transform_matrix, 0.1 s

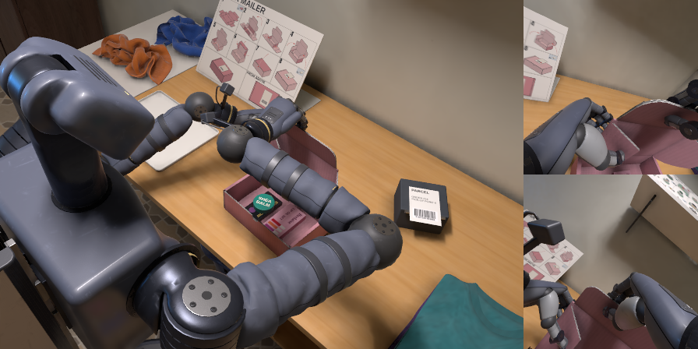R 550 52 1051, 61 7 -79, 78 10 61, 0, tips 16 41 123, 22 54 125, 4 51 125, -12 51 121, -28 51 110. L 578 88 949, 8 -88 -47, -99 -11 4, 39, tips 13 -10 125, 21 -65 125, 4 -64 126, -13 -64 122, -28 -71 109. Base. Camera -92 -463 1752, 51 46 -73, 70 -71 4
right matrix: -0.123 0.784 0.608 0.550 0.992 0.100 0.073 0.052 -0.004 0.612 -0.791 1.051; gripper: 0.000; thumb: 0.016 0.041 0.123; index: 0.022 0.054 0.125; middle: 0.004 0.051 0.125; ring: -0.012 0.051 0.121; little: -0.028 0.051 0.110
left matrix: 0.087 -0.993 0.083 0.578 -0.467 -0.114 -0.877 0.088 0.880 0.037 -0.473 0.949; gripper: 0.039; thumb: 0.013 -0.010 0.125; index: 0.021 -0.065 0.125; middle: 0.004 -0.064 0.126; ring: -0.013 -0.064 0.122; little: -0.028 -0.071 0.109
base: 0.000 0.000 0.000

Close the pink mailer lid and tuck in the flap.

right matrix: -0.113 0.680 0.725 0.550 0.994 0.081 0.080 0.052 -0.004 0.729 -0.685 1.039; thumb: 0.019 0.071 0.107; index: 0.020 0.036 0.116; middle: 0.005 0.041 0.120; ring: -0.012 0.047 0.120; little: -0.026 0.046 0.107
left matrix: 0.115 -0.991 0.067 0.581 -0.461 -0.113 -0.880 0.087 0.880 0.070 -0.470 0.948; gripper: 0.033; thumb: 0.015 -0.012 0.125; index: 0.021 -0.060 0.125; middle: 0.004 -0.058 0.126; ring: -0.013 -0.058 0.122; little: -0.028 -0.066 0.109
